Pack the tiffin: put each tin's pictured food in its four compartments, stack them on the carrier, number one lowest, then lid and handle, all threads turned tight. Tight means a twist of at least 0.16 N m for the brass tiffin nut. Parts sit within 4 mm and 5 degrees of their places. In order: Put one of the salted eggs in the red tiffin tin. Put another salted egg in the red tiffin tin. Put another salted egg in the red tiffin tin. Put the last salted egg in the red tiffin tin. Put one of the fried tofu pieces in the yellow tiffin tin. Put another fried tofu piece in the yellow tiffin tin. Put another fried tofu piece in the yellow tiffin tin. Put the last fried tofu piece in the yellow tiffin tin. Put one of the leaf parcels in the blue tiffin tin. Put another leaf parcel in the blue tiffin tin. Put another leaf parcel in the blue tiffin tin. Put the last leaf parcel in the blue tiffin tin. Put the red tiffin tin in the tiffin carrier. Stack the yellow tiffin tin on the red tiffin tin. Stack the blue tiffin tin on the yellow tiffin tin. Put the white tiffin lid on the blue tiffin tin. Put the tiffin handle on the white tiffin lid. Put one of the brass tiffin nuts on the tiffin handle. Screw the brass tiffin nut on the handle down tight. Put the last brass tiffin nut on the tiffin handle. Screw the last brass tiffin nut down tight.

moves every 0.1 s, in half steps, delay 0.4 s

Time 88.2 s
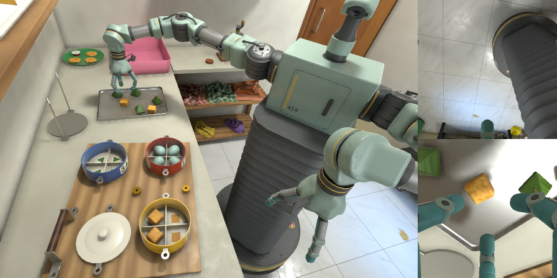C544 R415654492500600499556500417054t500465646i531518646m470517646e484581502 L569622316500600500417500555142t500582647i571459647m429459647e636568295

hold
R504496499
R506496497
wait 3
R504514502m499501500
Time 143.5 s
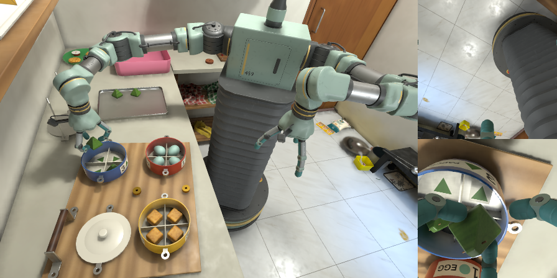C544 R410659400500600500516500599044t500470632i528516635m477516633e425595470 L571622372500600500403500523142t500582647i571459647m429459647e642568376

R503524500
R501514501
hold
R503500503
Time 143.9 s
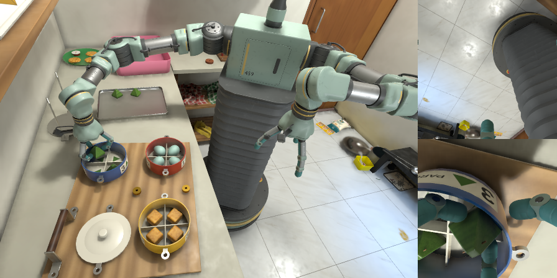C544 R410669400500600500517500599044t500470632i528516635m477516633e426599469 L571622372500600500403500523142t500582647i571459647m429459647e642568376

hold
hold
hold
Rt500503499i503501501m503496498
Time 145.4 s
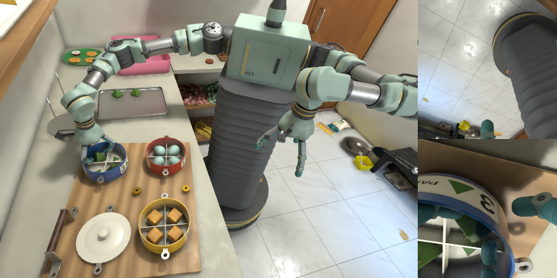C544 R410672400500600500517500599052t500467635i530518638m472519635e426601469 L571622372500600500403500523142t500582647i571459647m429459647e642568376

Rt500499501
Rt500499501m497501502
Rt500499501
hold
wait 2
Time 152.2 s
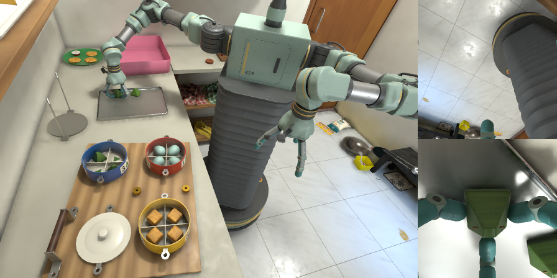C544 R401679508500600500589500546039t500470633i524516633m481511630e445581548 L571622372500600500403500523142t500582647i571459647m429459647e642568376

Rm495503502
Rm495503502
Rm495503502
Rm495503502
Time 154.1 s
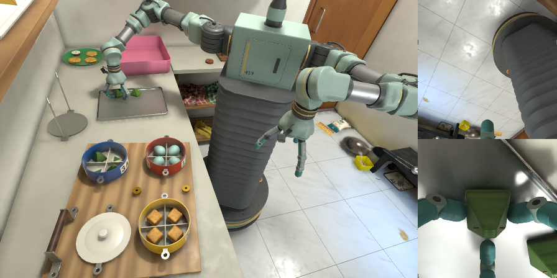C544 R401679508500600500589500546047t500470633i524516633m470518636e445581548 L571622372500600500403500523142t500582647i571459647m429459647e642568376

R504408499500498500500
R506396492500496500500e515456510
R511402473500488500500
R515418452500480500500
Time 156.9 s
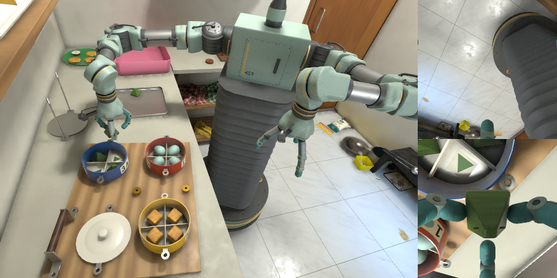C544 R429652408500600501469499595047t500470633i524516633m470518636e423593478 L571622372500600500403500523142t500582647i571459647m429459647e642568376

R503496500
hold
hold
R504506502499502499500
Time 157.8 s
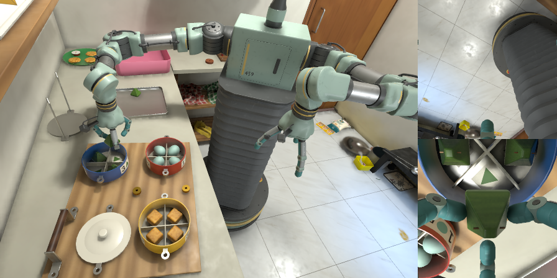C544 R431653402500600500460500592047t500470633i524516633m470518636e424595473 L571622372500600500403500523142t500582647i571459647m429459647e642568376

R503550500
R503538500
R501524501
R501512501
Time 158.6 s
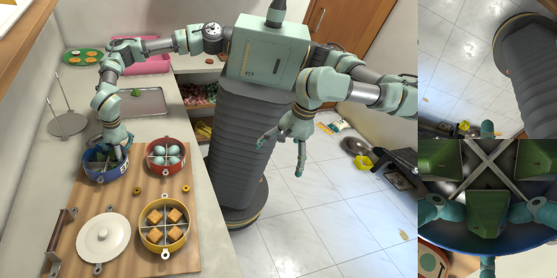C544 R431671402500600500462500592047t500470633i524516633m470518636e426602472 L571622372500600500403500523142t500582647i571459647m429459647e642568376

Rt500501500i499499500m499501501
Rt500499500i501500500m500500501
Rt500497500i502501500m500500502
Rt500496501i503502500m498501504
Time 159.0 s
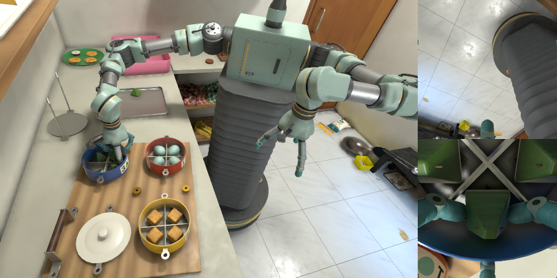C544 R431672402500600500462500592047t500470633i524516633m470518636e426602472 L571622372500600500403500523142t500582647i571459647m429459647e642568376

Rt500495503i506503504m496502506
Rt500496504m499500502
Ri505501503m502498497
Rt500497502i505501502m504498495
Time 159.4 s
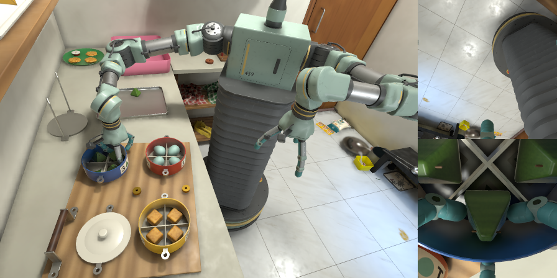C544 R431672402500600500462500592049t500469633i525516633m468519637e426603472 L571622372500600500403500523142t500582647i571459647m429459647e642568376

Ri505501502
hold
Rt500497501i505501503
Ri506502503
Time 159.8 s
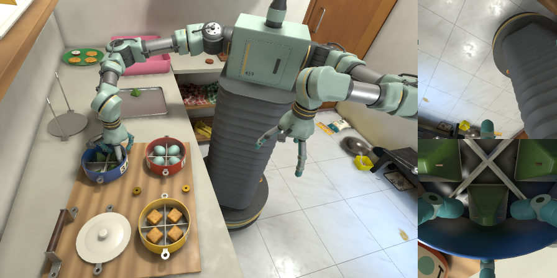C544 R431672402500600500462500592055t500466636i528518636m466519641e426602472 L572622372500600500403500523142t500582647i571459647m429459647e642568376

Rt500497501
Rt500497501i506502502
Rt500497500i507502502
Ri507503502
Rt500498500
hold
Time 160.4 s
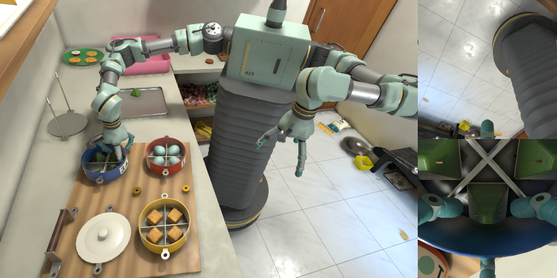C544 R431672402500600500462500592054t500465637i529517637m469518637e426602472 L572622372500600500403500523142t500582647i571459647m429459647e641568376

Rt500499500
R501500501i506504502
R501492501
R501480501
R500456503
R500432506t500501501i501500500
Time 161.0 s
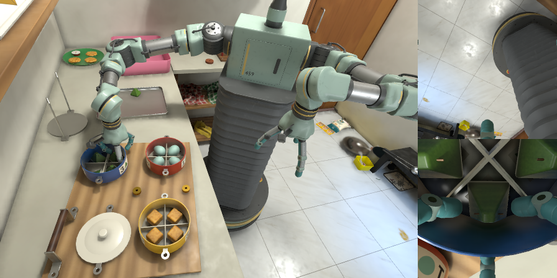C544 R431672402500600500462500592055t500464636i531517637m469518637e426602472 L572622372500600500403500523142t500582647i571459647m429459647e641568376

R501414518500504500500i496498499
R499412537500506500500i495498498
R496428565500512500500
R491448592500516500500i498499499
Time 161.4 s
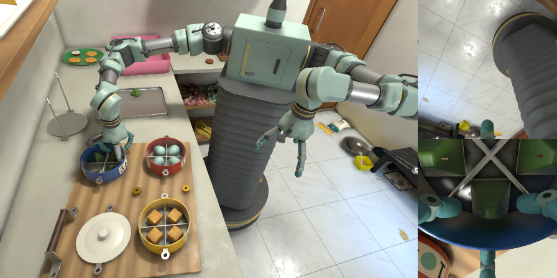C544 R431669402500600500462500592060t500463636i536520639m469518637e425601472 L571622372500600500403500523142t500582647i571459647m429459647e641568376

R489468616500520500500
R489480627500522500500
R488488633500524500500
R488490633501524499500
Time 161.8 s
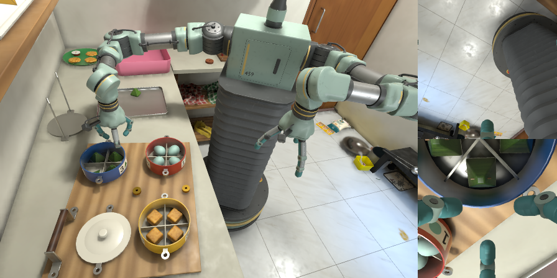C544 R430653410500600500466500594056t500464637i532519637m469518637e423593483 L572622372500600500403500523142t500582647i571459647m429459647e642568376

R487494631501524499500
R487498631501524499500
R488500633500524500500
R488500633500524500500e551448609
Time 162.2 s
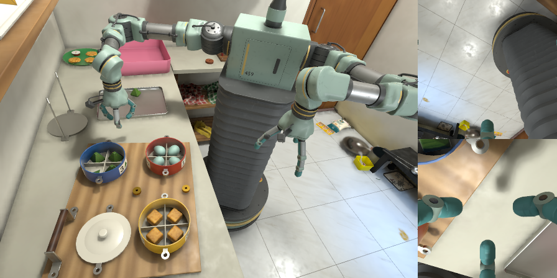C544 R428650429500600499478501597056t500464637i531518637m469518637e423586500 L571622372500600500403500523142t500582647i571459647m429459647e642568376

R488500633500522500500e557456603
R487502631500522500500e561464596
R487506631500524500500e566464589
R487508631500524500500e569472584
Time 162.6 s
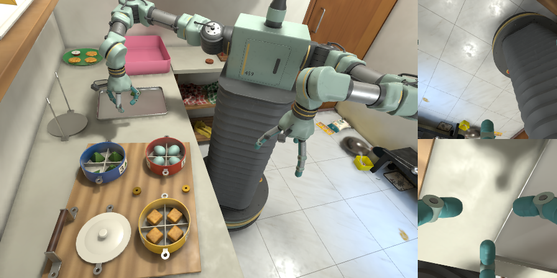C544 R426650453500600500493500600056t500464637i531518637m469518637e430573522 L571622372500600500403500523142t500582647i571459647m429459647e642568376

R487510631500524500500e568478574
R487512631501522499500e566484567
R489514621501522499500e560490557
R490512609500520500500e553496546
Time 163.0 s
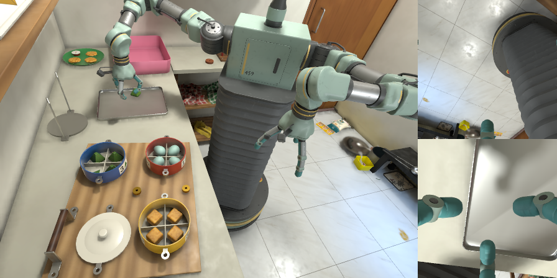C544 R423651480500600499509501600056t500464637i531518637m469518637e445564545 L571622372500600500403500523142t500582647i571459647m429459647e642568376

R492508582501514501500e537496531
R494504558501510501500e525500520
R498502530
hold
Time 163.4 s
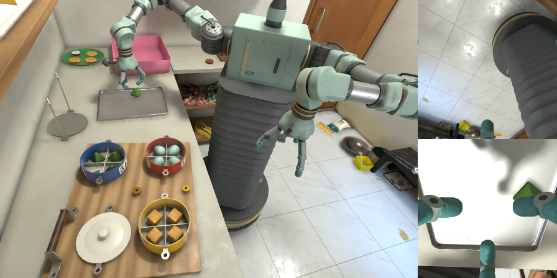C544 R420654503501600499523500597056t500464637i531518637m469518637e457562556 L571622372500600500403500523142t500582647i571459647m429459647e641568376

hold
hold
hold
R501512501
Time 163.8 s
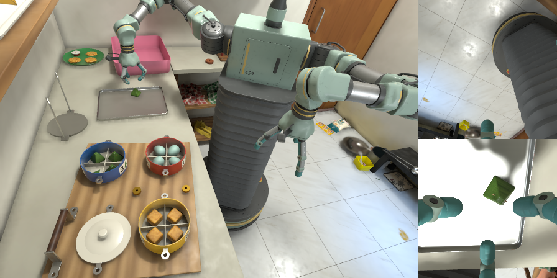C544 R419655513500600500529500596056t500464637i531518637m469518637e460562559 L571622372500600500403500523142t500582647i571459647m429459647e641568376

R501530501
R499554501
R499570501
R500576503
R501570501e478546491
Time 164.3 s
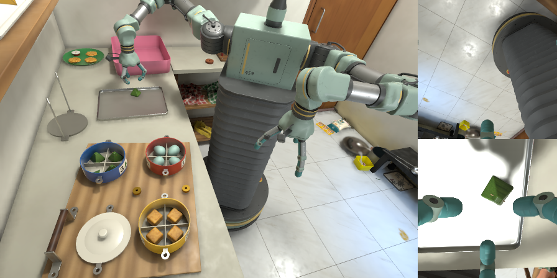C544 R419657513500600500529500596056t500464637i531518637m469518637e459563559 L571622372500600500403500523142t500582647i571459647m429459647e641568376

R503558503
R501546501
R503530503
R501518501
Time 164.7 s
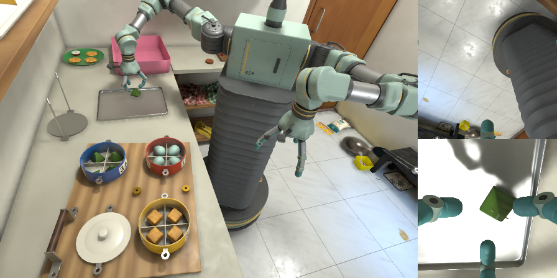C544 R419668513501600500529500596056t500464637i531518637m469518637e456568557 L571622372500600500403500523142t500582647i571459647m429459647e641568376

hold
hold
hold
Rt500502498i496497495m504498495
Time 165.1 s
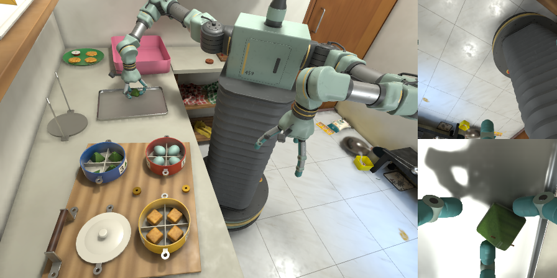C544 R419678513500600500529500596056t500464637i531518637m469518637e453574556 L571622372500600500403500523142t500582647i571459647m429459647e642568376

Rt500504496i495497496m504497496
Rt500504496m504497496
Ri496498499m504498499
Rt500502499m503498499
Ri499500500m501500500
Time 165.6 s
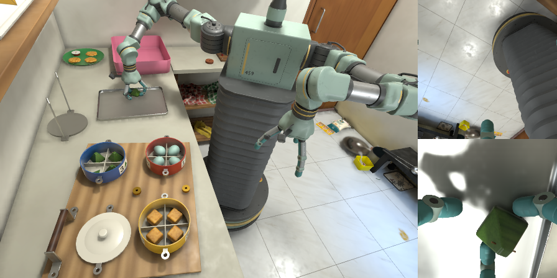C544 R419679513500600500529500596054t500465637i531518636m470518636e453575556 L571622372500600500403500523142t500582647i571459647m429459647e642568376

Rt500503500i499500499
hold
Rt500500501
Rt500499500i496498498m504498498
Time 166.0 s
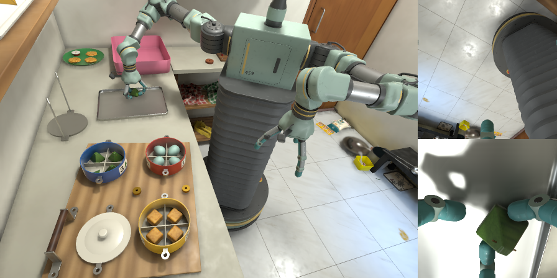C544 R419679513500600500529500596045t500469633i527515633m474515633e453575556 L571622372500600500403500523142t500582647i571459647m429459647e641568376

Rt500501499i493496497m507496497
Rt500503498i491495496m509495496
hold
hold
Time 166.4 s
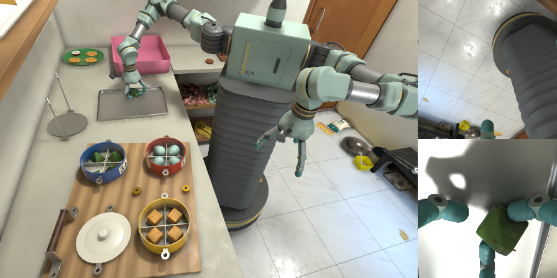C544 R419679513500600500529500596044t500471633i527515633m474515633e453575556 L571622372500600500403500523142t500582647i571459647m429459647e641568376

Rt500500501i498502500m502502500
Ri497503500
Rt500494502m503503500
Rt500492504i497501500m503501500
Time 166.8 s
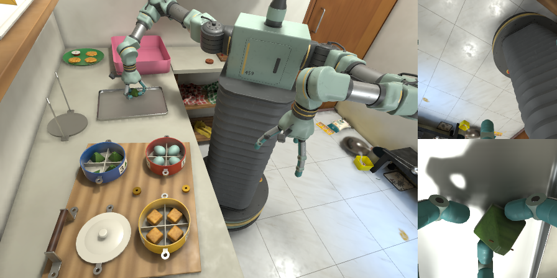C544 R419679513500600500529500596040t500473631i526512632m474512632e453575556 L571622372500600500403500523142t500582647i571459647m429459647e641568376

Rt500493503i497499499
Rt500493502
Rt500495501m503499499
Rt500495501
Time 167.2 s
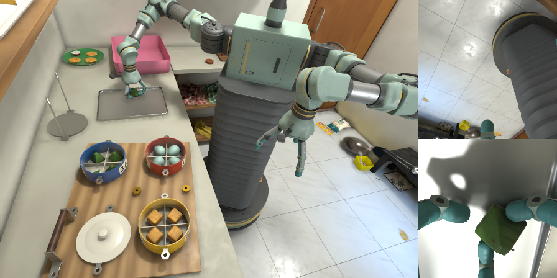C544 R419679513500600500529500596042t500472633i526514633m474514633e453575556 L571622372500600500403500523142t500582647i571459647m429459647e641568376

hold
hold
hold
hold
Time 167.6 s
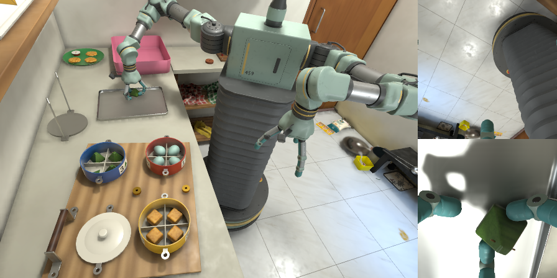C544 R419679513500600500529500596048t500463636i526514633m474514634e453575556 L571622372500600500403500523142t500582647i571459647m429459647e641568376

R503490500
R503478500
R503454500
R503432500500502500500e518464510
R502406496e524452510
R502394487e522448506
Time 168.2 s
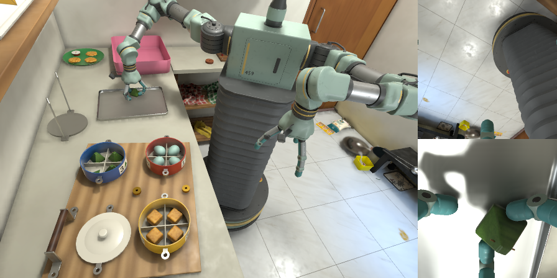C544 R419679513500600500529500596050t500460637i526514633m474514634e453575556 L571622372500600500403500523142t500582647i571459647m429459647e641568376

R502402465500502500500
R501420438500504500500
R497448407500508500500
R497466384500510500500e435508440
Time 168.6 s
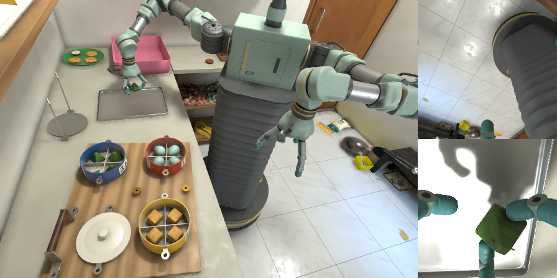C544 R419668513500600500530500595050t500460637i526514633m474514634e456569557 L571622372500600500403500523142t500582647i571459647m429459647e642568376

R496480371500510500500e425524430
R497484367500510500500
R497486367500510500500
R499486366499510501500
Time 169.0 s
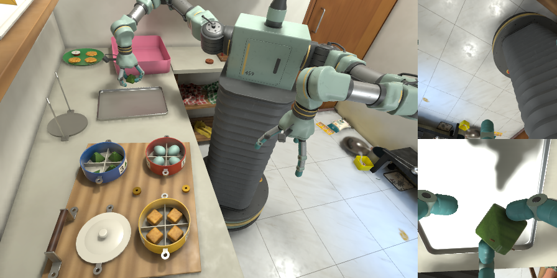C544 R418653503500600500532500595050t500460637i526514633m474514634e455562554 L572622372500600500403500523142t500582647i571459647m429459647e641568376

R499490366499510501500
R497494367499510501500
R497496367500512500500
R496494366500512500500
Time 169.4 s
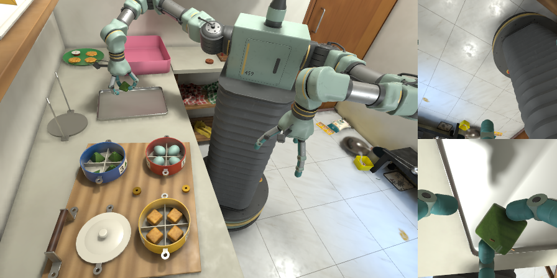C544 R417650479500600500538499592050t500460637i526514633m474514634e441566540 L571622372500600500403500523142t500582647i571459647m429459647e641568376

R498494364500510500500
R499494366499510501500
R499498366499510501500
R497498367499510501500e489558364
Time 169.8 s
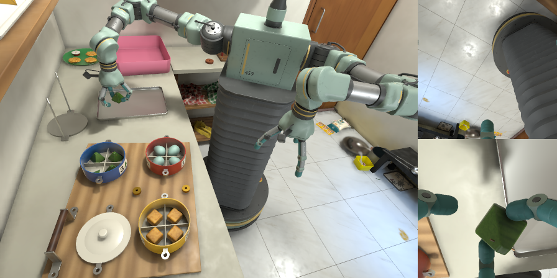C544 R416649451500600500545500589050t500460637i526514633m474514634e427576516 L571622372500600500403500523142t500582647i571459647m429459647e642568376

R497500367499510501500
R497502367499510501500
R497506367499510501500
R499508368499510501500
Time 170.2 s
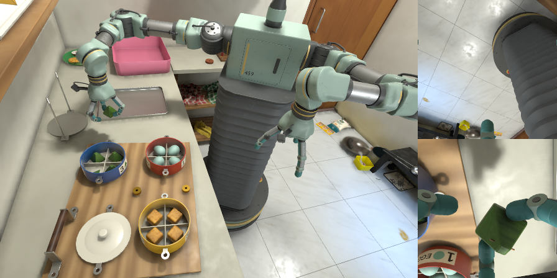C544 R415649426500600500551500586050t500460637i526514633m474514634e423589493 L571622372500600500403500523142t500582647i571459647m429459647e642568376

R499506377499510501500
R500504390500510503500
R499502415
R500500442499504501500
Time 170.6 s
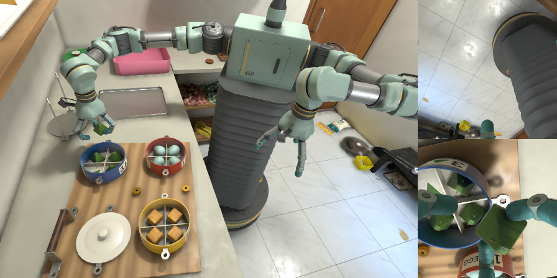C544 R414650404501600500556500583050t500460637i526514633m474514634e424594474 L571622372500600500403500523142t500582647i571459647m429459647e642568376

R499498473
hold
R501496501
hold
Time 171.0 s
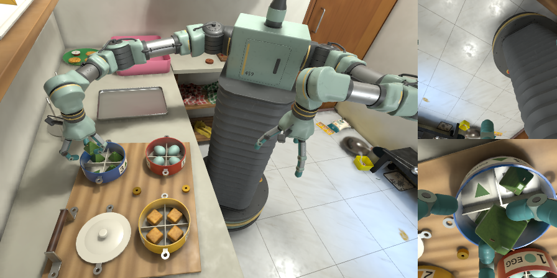C544 R413652382500600500561500579050t500460637i526514633m474514634e432595449 L571622372500600500403500523142t500582647i571459647m429459647e642568376

hold
hold
hold
R503506500
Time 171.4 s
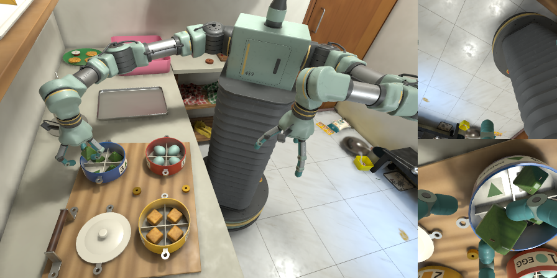C544 R413652379500600500561500579050t500460637i526514633m474514634e432595448 L571622372500600500403500523142t500582647i571459647m429459647e642568376

R500520497501498501500
R499542496501496501500
R499560496
R500568500
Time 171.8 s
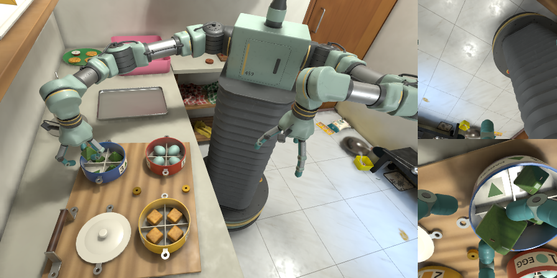C544 R413652379500600500561500579050t500460637i526514633m474514634e433595448 L571622372500600500403500523142t500582647i571459647m429459647e642568376

R503564503
R504552504
R504540504
R503524503
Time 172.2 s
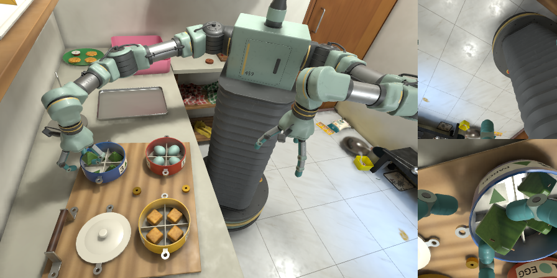C544 R412661378500600501560500580050t500460637i526514633m474514634e435600446 L571622372500600500403500523142t500582647i571459647m429459647e642568376

R503514503
hold
hold
hold
